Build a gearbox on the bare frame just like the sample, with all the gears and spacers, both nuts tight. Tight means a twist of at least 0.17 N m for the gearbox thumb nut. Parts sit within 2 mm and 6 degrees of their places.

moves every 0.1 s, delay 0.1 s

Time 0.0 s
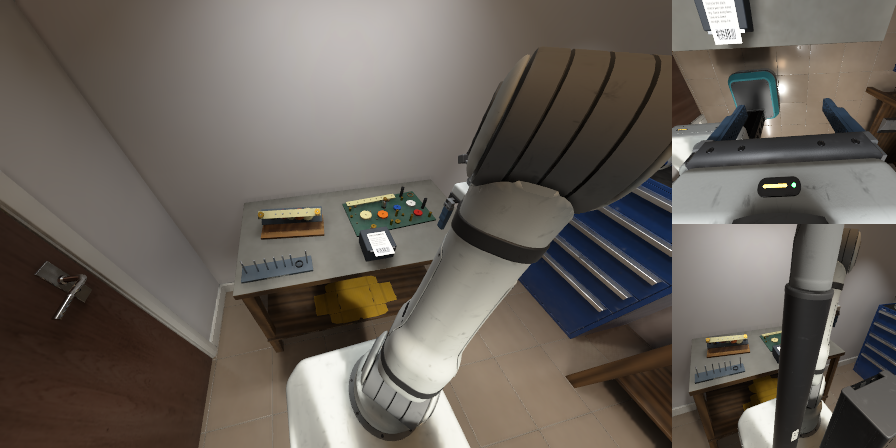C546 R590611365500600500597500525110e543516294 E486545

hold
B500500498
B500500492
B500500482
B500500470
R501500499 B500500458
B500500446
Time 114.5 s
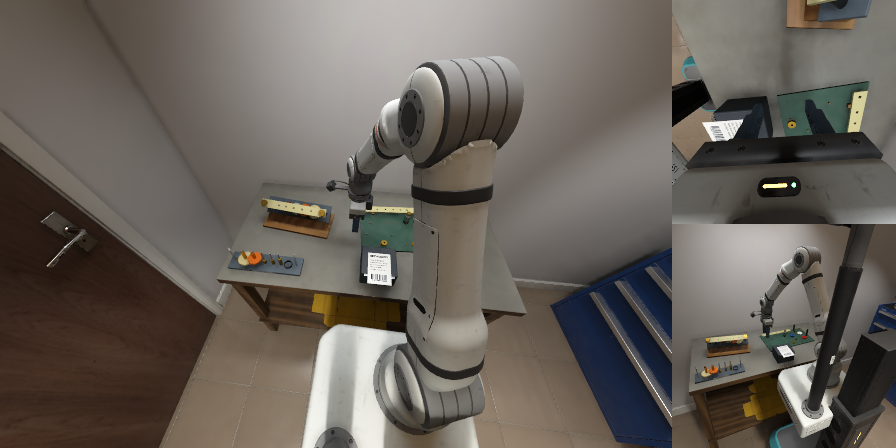C551 R522651379499600500512500599060e534527314 E508551

R555506512
R555506512
R555507512
R554507513
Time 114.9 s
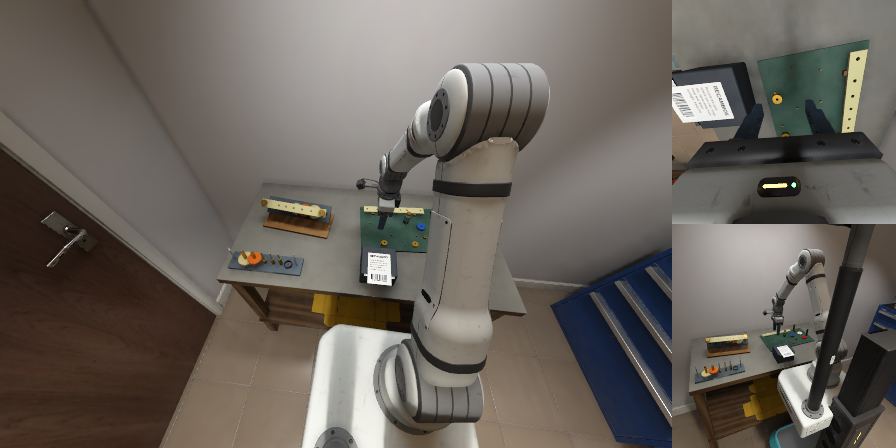C551 R545654384499600500513501599060e545529319 E508551

R554507512
R554506512
R555506513
R555506513
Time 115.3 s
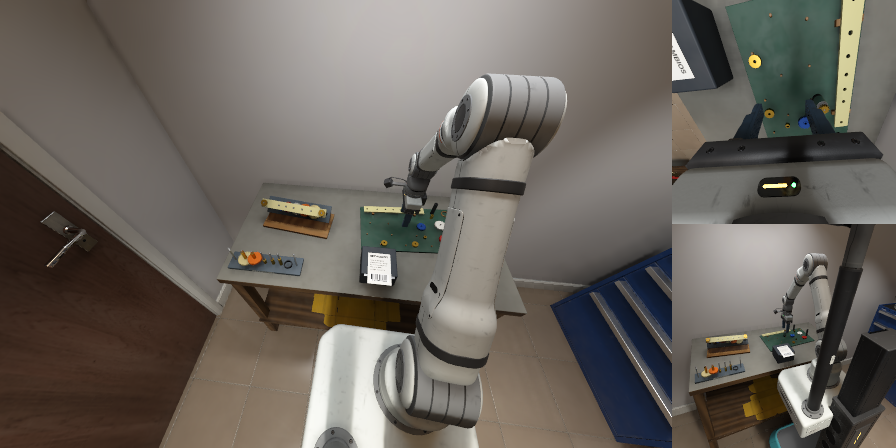C551 R568657390499600499513501599060e556534324 E508551

R554507512
R554508512501501499500
R553509512
R550513512
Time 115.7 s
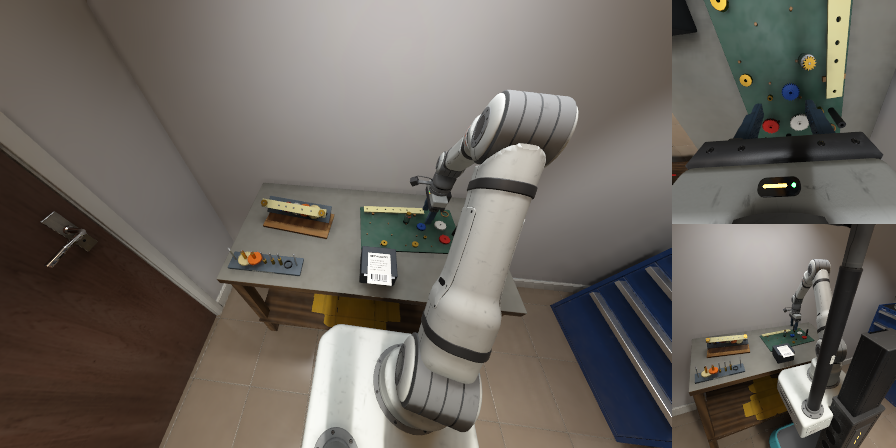C551 R591660395500600500513500599060e568541329 E508551

R544519510
R529522506
R514521503
R504515501
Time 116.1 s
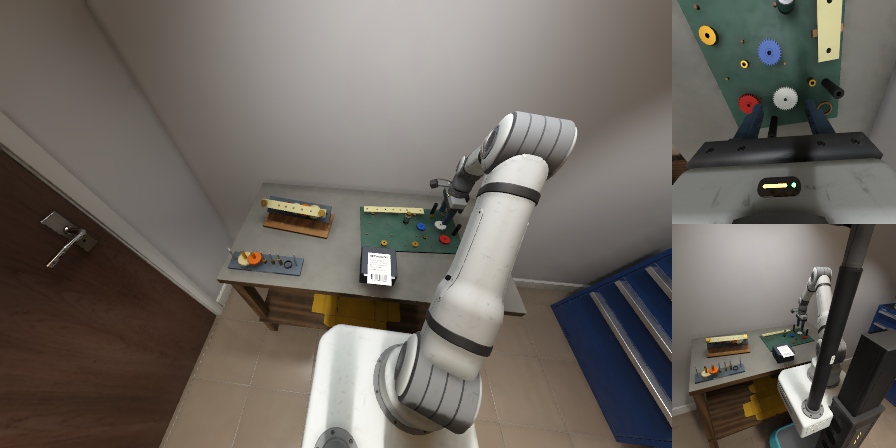C551 R609667399500600500514500599060e578550333 E508551

R501510500
R500505500500500500500
R499502500
hold
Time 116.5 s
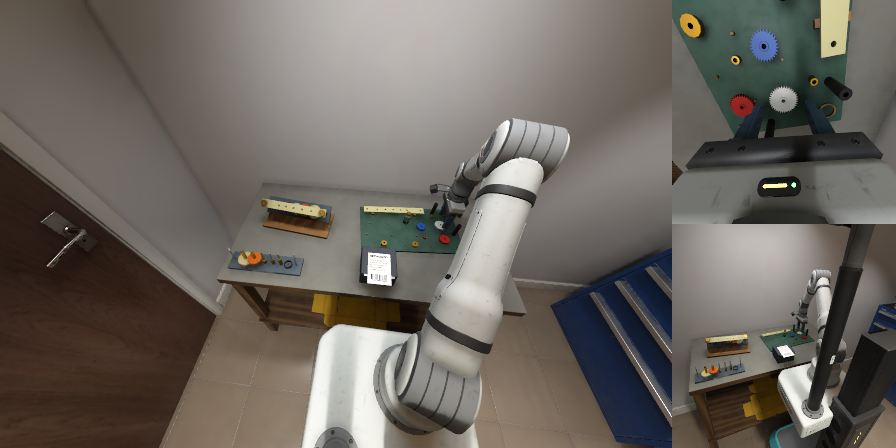C551 R610672399500600500514500599060e579553335 E508551

R500500500
hold
hold
R500504500
R500510499
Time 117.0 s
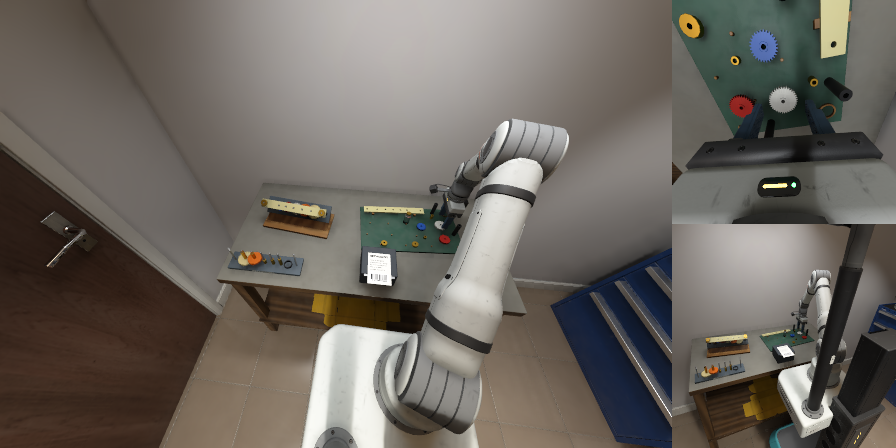C551 R610672399500600500514500599060e579553336 E508551

R500516499
R500518499
R500514499
R500508500
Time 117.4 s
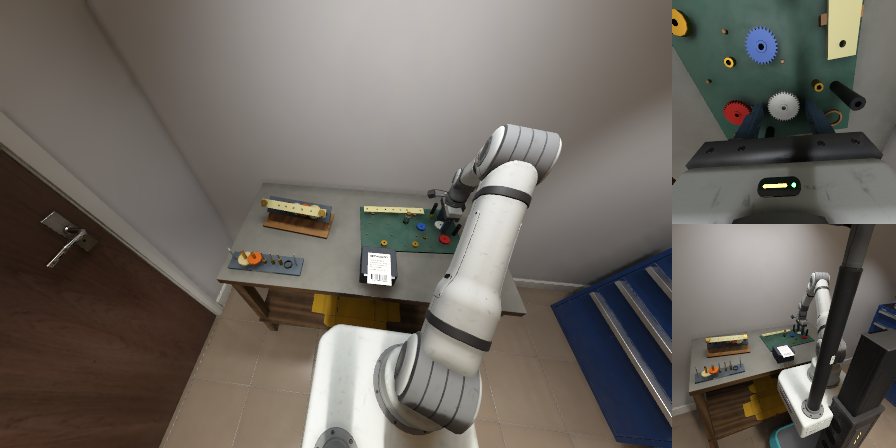C551 R610679399500600500514500599060e580556338 E508551

hold
R500501500
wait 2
R500500500500500500460
R500500500500500500460
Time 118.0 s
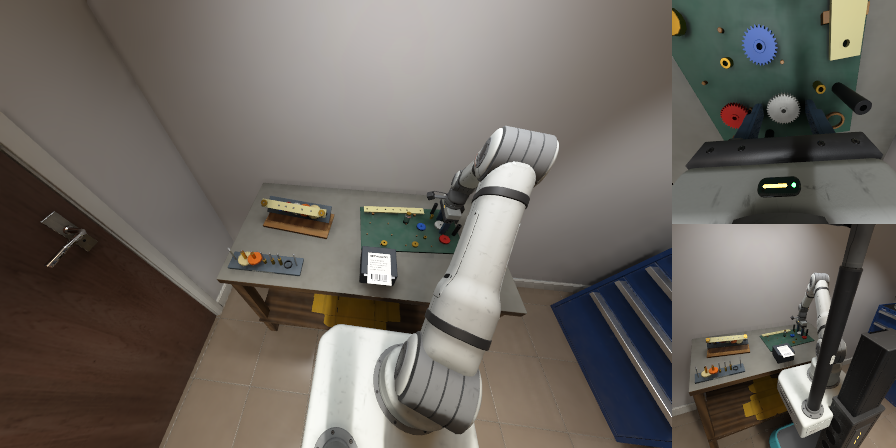C551 R610680399500600500514500599060e581558338 E508551

R500500499500500500460
R500499499500500500460
R500499500500500500460
R500500500500500500490
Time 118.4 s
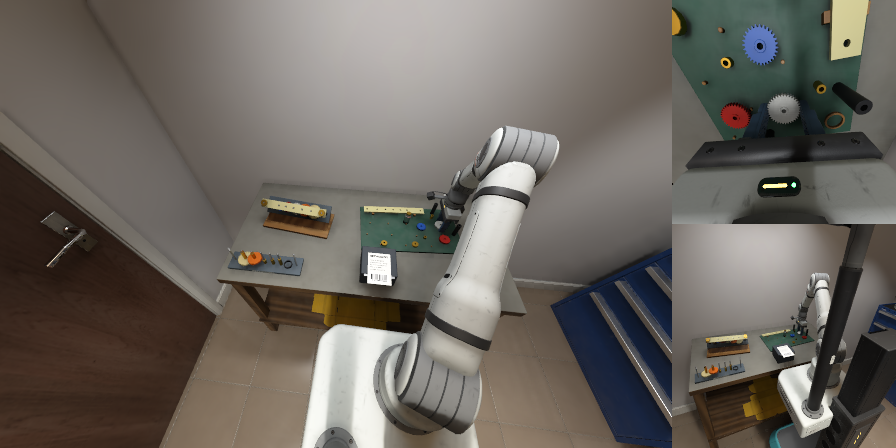C551 R610680399500600500514500599043e581558338 E508551

R499498500500500500490
R500495500500500500490
R497487499
R493477498
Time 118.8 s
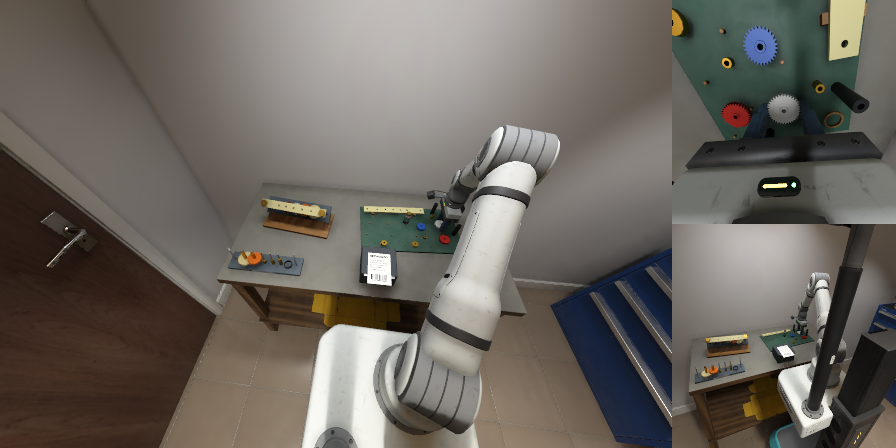C551 R610679399500600500514500599043e581557338 E508551

R481471495
R466473492
R454479489
R448486487
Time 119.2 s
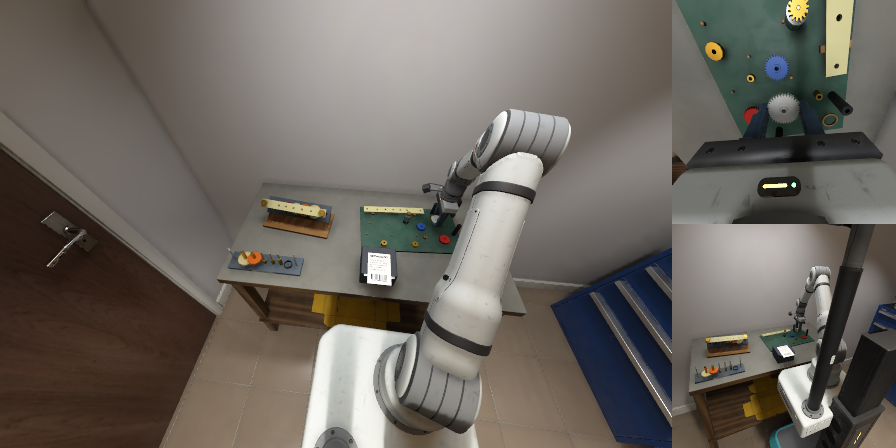C551 R600668397500600500513500599043e575548334 E508551

R446491486
R446494487
R446494487
R446495487
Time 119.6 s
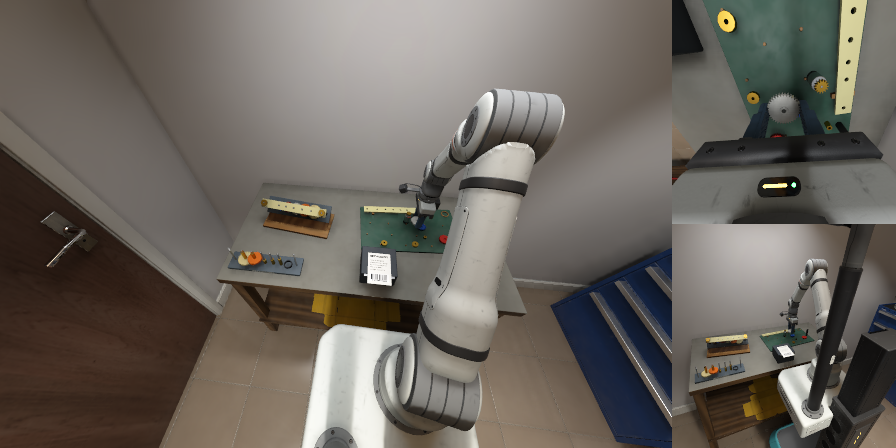C551 R577664391500600500514500599043e563540329 E508551

R446495486
R446494487
R446494487
R446494487500499500500
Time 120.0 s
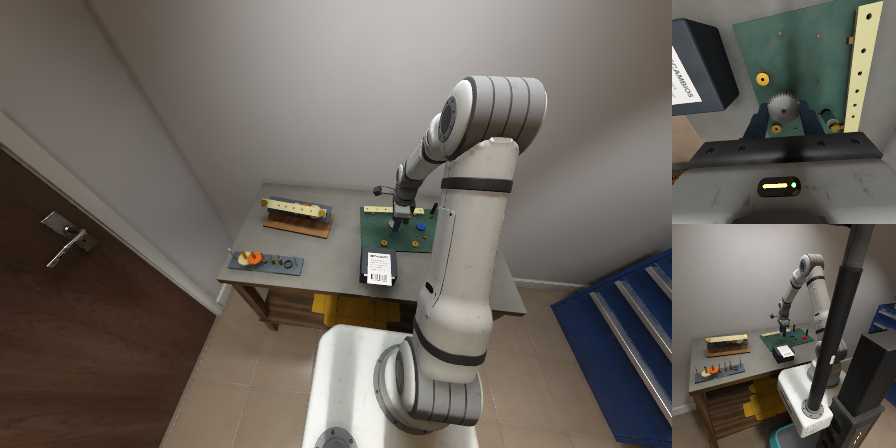C551 R555662386500600500514500599043e551534325 E508551

R446495487
R446495486
R446495487
R446494487
